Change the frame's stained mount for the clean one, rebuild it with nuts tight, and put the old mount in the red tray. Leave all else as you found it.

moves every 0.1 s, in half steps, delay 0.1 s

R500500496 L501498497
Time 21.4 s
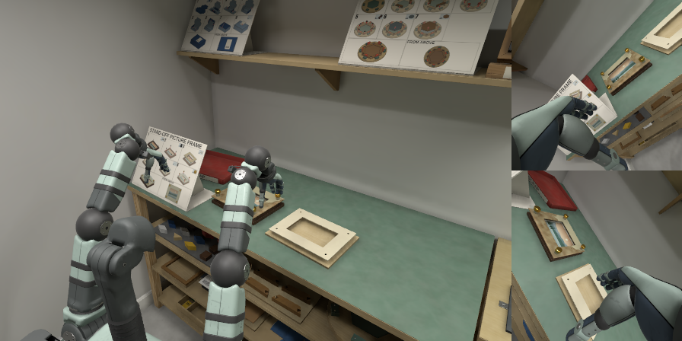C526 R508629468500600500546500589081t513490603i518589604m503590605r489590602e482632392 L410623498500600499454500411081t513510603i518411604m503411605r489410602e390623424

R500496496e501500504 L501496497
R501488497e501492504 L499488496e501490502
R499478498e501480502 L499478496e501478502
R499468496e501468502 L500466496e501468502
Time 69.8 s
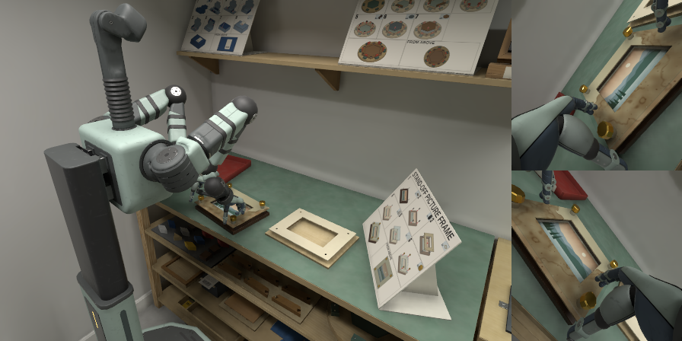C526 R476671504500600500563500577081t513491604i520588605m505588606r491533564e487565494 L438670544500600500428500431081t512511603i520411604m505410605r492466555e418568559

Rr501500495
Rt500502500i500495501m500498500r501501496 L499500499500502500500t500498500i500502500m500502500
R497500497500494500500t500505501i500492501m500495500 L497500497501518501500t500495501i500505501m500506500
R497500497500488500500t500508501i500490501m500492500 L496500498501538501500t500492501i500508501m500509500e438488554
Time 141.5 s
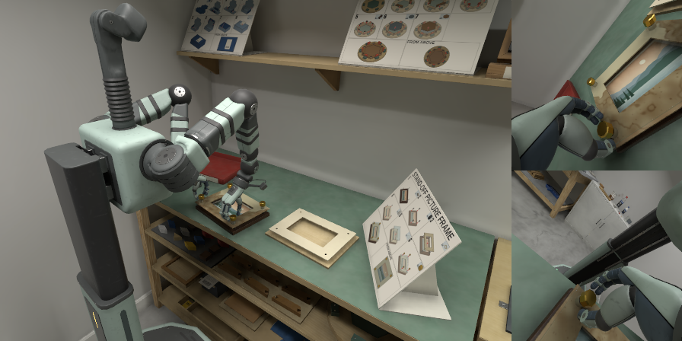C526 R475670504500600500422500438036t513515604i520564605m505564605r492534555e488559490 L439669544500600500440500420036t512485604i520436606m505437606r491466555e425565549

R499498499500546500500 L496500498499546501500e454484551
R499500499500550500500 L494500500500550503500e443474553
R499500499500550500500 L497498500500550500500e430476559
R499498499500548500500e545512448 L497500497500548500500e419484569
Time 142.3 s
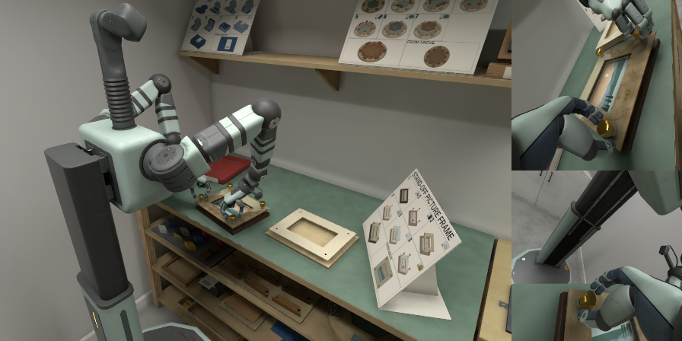C526 R475670504500600499401500511036t513515604i520564605m505564605r492534555e506562470 L438670544499600500401499486036t512485604i520436606m505437606r491467555e400559569

R500500497501578499500 L500498497499580499500
R499498496501588501500 L500498497499590499500
R499498496501594501500 L499498499500596500500
R500498497500596500500 L499498499500600500500
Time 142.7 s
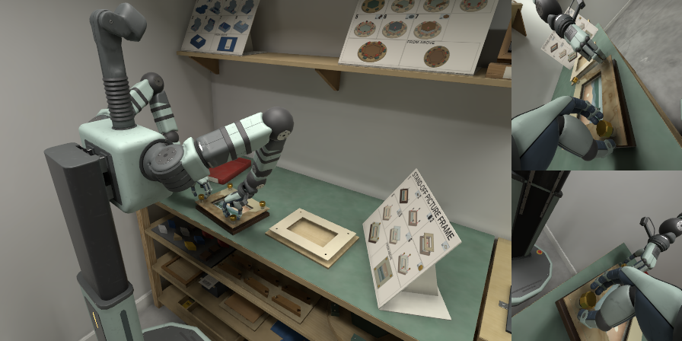C526 R475670504500600500429500570036t513515604i520564605m505564605r492534555e513565453 L439669544500600501414500551036t512485604i520436606m505437606r491467555e394558572

R500500497500598500500 L500500497499600501500
R499500499501600499500 L499500499500600503500
R499500499501596499500e506524500 L499500499500598503500
R500498500501582499500 L497498497499584501500
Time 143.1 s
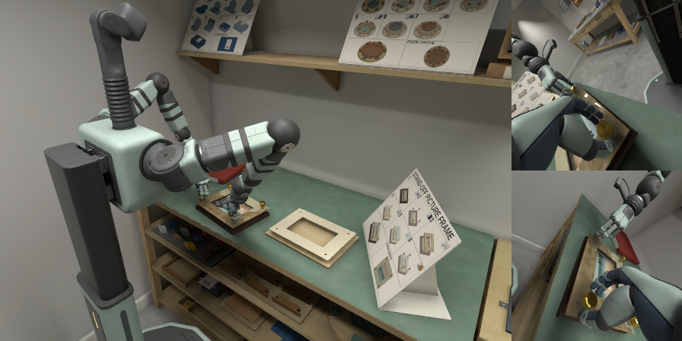C526 R475670504500600500485500599036t513515604i520564605m505564605r492534555e515569447 L439669544500600501463499593036t512485604i520436606m505437606r491467555e404558567

R499498499500566500500 L497498497499566501500
R497498500500556500500 L496500498499556501500
R497500500500546500500 L496500498500546500500
R497500500501526499500 L497498500500524500500
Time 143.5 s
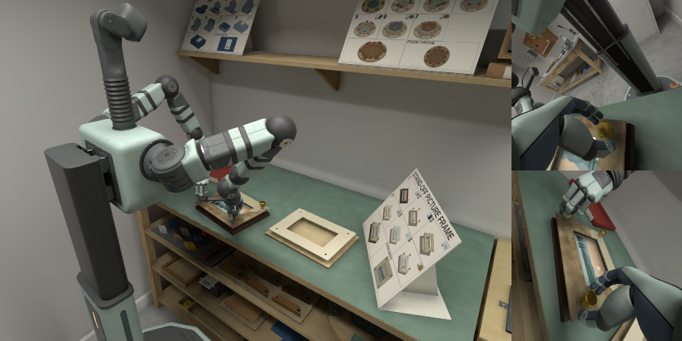C526 R476670503499600499528501596036t513515604i520564605m505564605r492534555e512567460 L439670544500600500506500600036t512485604i520436606m505437606r491467555e413560560

R497498500
L499500499500500500500
hold
Rt500502500i500497500m500498500 Lt501497501i500504500m500503500
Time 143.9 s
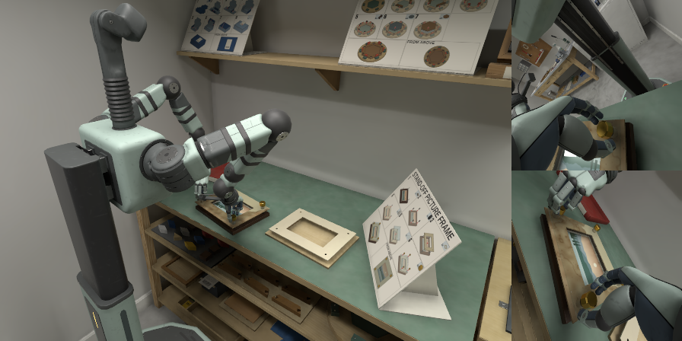C526 R476670503500600500532500595036t513515604i520564605m505564605r492534555e511567462 L439669544500600500509500600036t512485604i520436606m505437606r491467555e413560560

Rt500504500i500495500m500494500 Lt501495501i500506500m500506500
R499500501t500504500m500496500 Lt500495500i500506500
Rt500504500i500495500m500496500 Lt500494500i500506500m500506500
Rt500503500i500495500m500496500 Lt500498499i500502499m500501499
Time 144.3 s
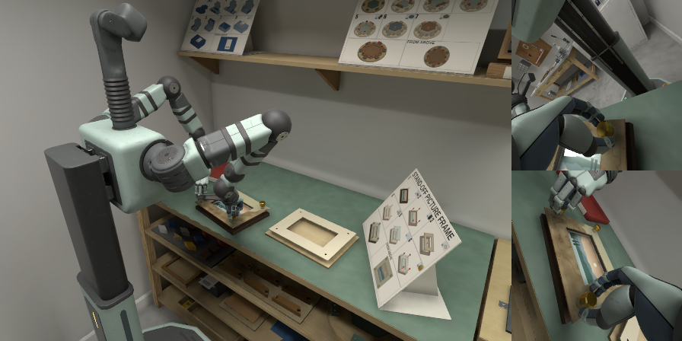C526 R476670504500600500532500595027t513519604i520559605m505559605r492534555e511567463 L439670544500600500509500600025t513480605i520443606m505443606r491467555e413560560

Rt500503500m500496500 Lt500494499i500503499m500503499r500500499
Rt500503500m500497500 Lt501490497i499505498m500504498r500500498
Rt499504500i500499500 Lt500494499i500503500m500502500r500500497
Rt500502500i500498500 Lt501494498i499503499m500503499
Rt500507499i500495499m500497499r500501498 Lt501493498i499504499r500500498
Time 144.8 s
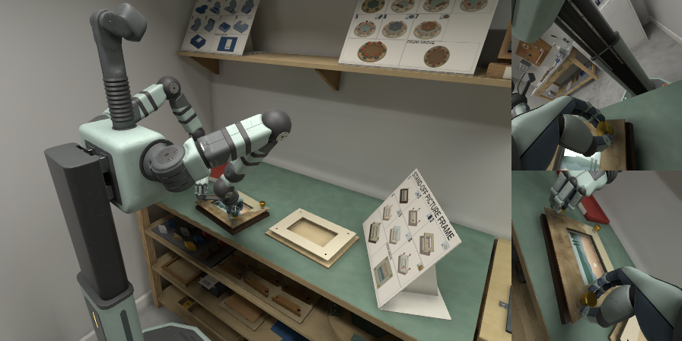C526 R476670504500600500531500595022t513521605i520556606m505555605r492534555e511567463 L439670544500600500509500600021t513478604i520444605m505444605r491467552e413560560

Rt501513497i499492498m500494498r500500497 Lt501492498i499505499m500504498r500500498
Lt500491498r500500498
Rt501514496i499491498m500493498r500500498 Lm500504499r500500498
R497498500r500500498 Lt500490498r500499498
Rr500500498 L497498500i499505499r500499498
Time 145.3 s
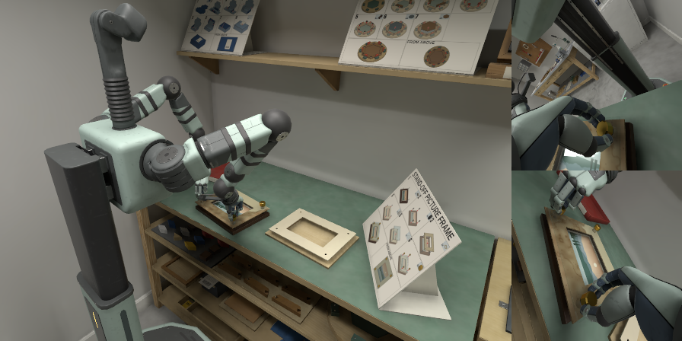C526 R476671504500600500532500595019t513523604i520554606m505554605r492534551e511567463 L439670544500600500509500600020t513477604i520444605m505445605r491466550e413560560

Rr500500498 Lt501490498r500499498
Rt501512497i499493498m500494498r500500498 L497500500i499506498m500505498
Rt501511497m500495498r500501498 Lt501490497r500499499
R497498500500492500500t501509498i499494498r500501498 L497500500500492500500r500499499
R497500500500470500500t501508498i499495498m500496499 L497500500500468500500t501489497r500499499
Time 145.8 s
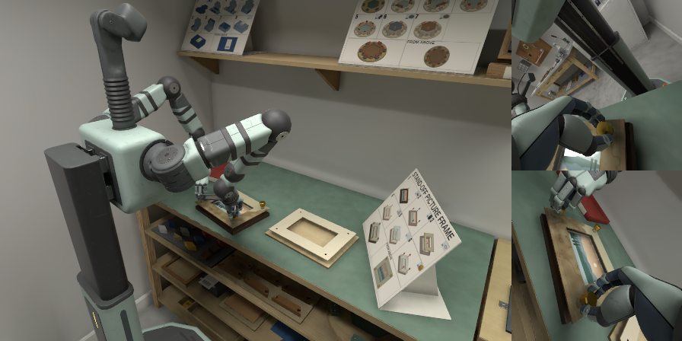C526 R476670504500600500529500596019t513522604i520554606m505554605r492535548e511567461 L439670544500600500507500600020t513477604i520444605m505444605r491465547e413560560

R497498500500452500500m500497499r500501499 L497498500501450499500m500506498
R497498500500444500500t501510498m500496499 L497498500501442499500t501488497i499507499
R497498500500430500500t500512497i499493498m500495498r500501499e506500454 L497500500500428500500
R497498503500414500500t500514496i499492498m500494498 L497500500500410500500t502488497
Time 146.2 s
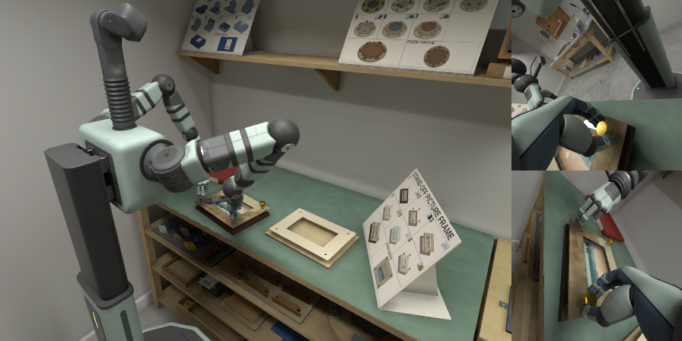C526 R476671504500600499487501599019t514522604i520554605m505554605r492536547e515569447 L439670544500600500463500593020t512477604i520445605m506445605r491464547e404559567

R497498503501404499500 L497500500501398499500
R496498501501400499500t500513496m500495498 L497500500500396497500e448502529
R497498503500400500500t500512497i498494498 L497500503500396497500
R497498503499400499500m500496498 L497498503501396499500
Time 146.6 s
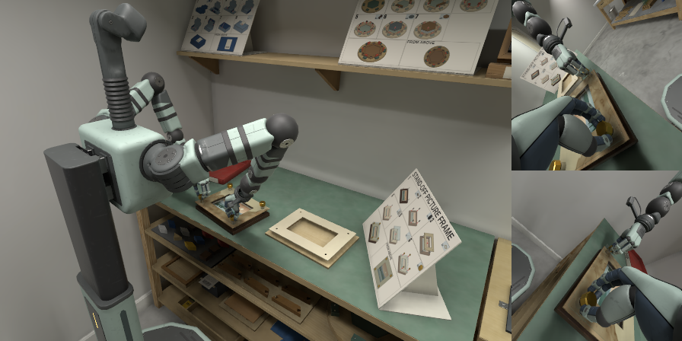C526 R475671504500600500425500566019t514522604i520553605m505553605r492536547e513565452 L439670544500600500409500541020t512477604i520445606m506445605r491464547e393559573

R497496503499410499500t500512497e476486574 L497498500501406499500
R499496501500426500500t500513497 L497498500501424499500e536500483
R499496501500436500500t500515496i499492498m500495498 L497498500501432499500e540500479
R499498501499442499500t499515496 L497498500501438499500e548502472
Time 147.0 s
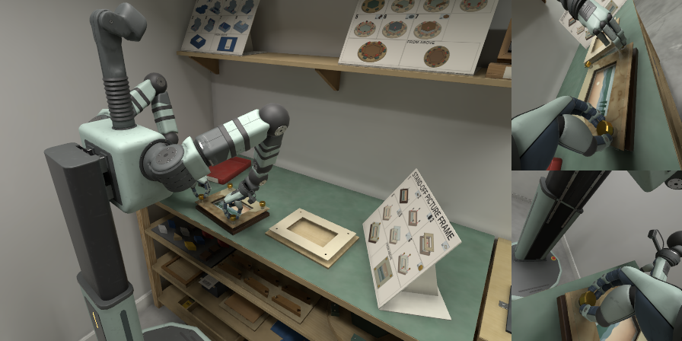C526 R476670504499600500401499513019t515522604i520555606m505554605r492536547e508563466 L439669544500600500402500480020t512477604i520444606m506444605r491464547e400559570

R496498501499448499500t499514496i499490497m500494498 L497498500500446500500e560502461
R496496501499452499500t498512497i499490497 L499498499500450500500e573504446
R496498501500454500500t499511497i499492498m500495498 L499498499501452499500e582506430
R499498501500454500500t499511497i499493498 L499496499501450499500e579512424
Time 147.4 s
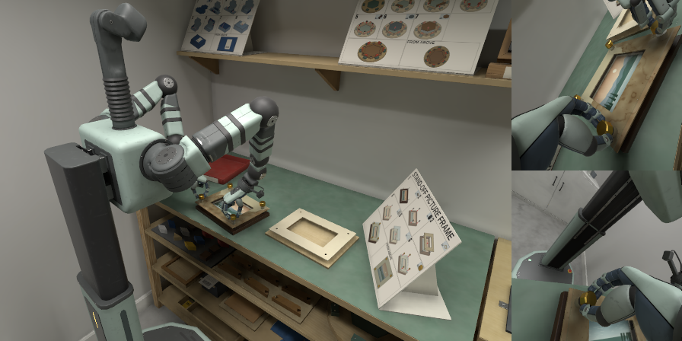C526 R475670504499600500403499476019t514522604i520554606m505553605r492536547e501561477 L439669544500600500416500446020t513477604i520444606m506445605r491464547e414560559

R499498501500448497500t499510497i499494498m500496498 L499496499500442500500e566524436
R496500501500442497500t499509498m500497499 L497496500501434499500e554530447
R496498501499442499500t500509498i499495499 L496496501501436499500
R497496500499462499500t501513497i499494499m500495499 L497496500501458499500
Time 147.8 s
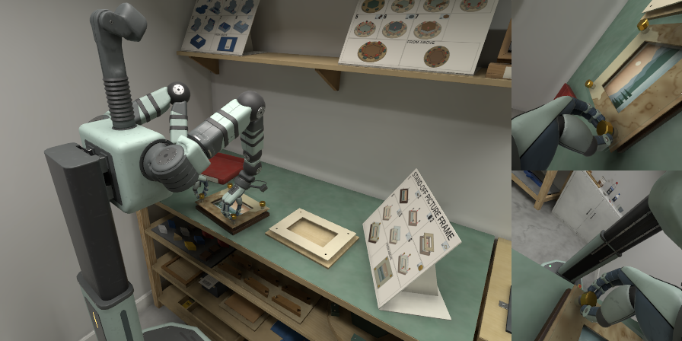C526 R475670505500600500421500439019t512522604i520554605m505554605r492536547e489559489 L439669544500600500447500415020t513477604i520444606m506445605r491464547e426564546

R497492500500486500500t502514496i498493498m500494498 L497492500503482500500
R499488499t502512497 L497488500501496501500
R500486497t502510498i499494498m499495498 L499486499
R497490497t501509498i499495499m499496499
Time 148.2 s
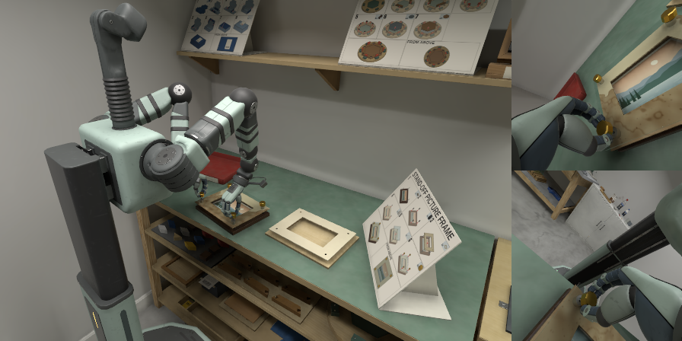C526 R476667505500600500425500434019t513522605i520554605m505554605r492536547e487557490 L439667544500600500454500411020t513477604i520444606m506445605r491464547e426562544

Rt501508498 L497496500
R497498500m500497499
Rt501507499i499496499r500500501 L499498499
Rt501506499m500498499
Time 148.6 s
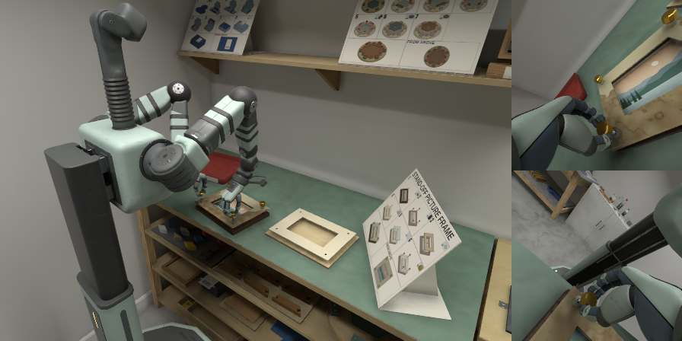C526 R475667505500600500425499434020t513522605i520554606m505554605r491536547e487557490 L439666544500600500454500411020t513477604i520444606m506445605r491464547e426562545

Rr500499502
Rt501505499i500497499
Rm501499500r500499502
R499498499 L497498500
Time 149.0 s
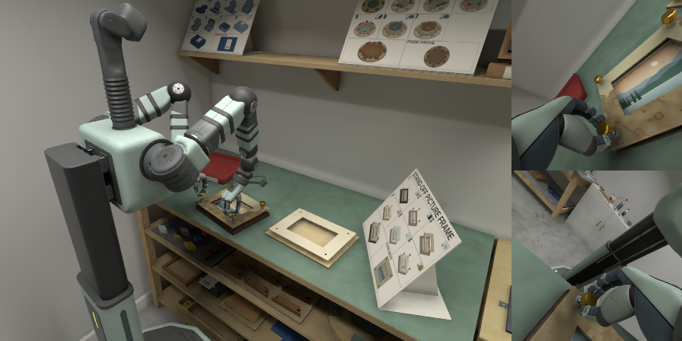C526 R475667505500600500425499434020t513521605i520554606m505554605r492535549e487557490 L439666544500600500454500411020t513477604i520444606m506445605r491464547e426562544

R504488507500512500500t500507498m500498499 L504488504
R512476516501528499500 L511478512500504500500
R524480532501552499500i499496499 L527482524500510500500
R535492544500574500500t501509498i499494499m500496499 L544492539500516500500t500488497i500507497m499507497
